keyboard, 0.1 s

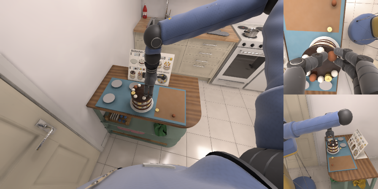R 52 566 476, 0 100 1, -25 1 -97, 15, tips 0 -18 176, 15 17 177, -15 20 178. Base. Head -8 51. Camera 1637, 0 78 62, 100 0 0

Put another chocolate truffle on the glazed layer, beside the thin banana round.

> a18 f1 s3 x14
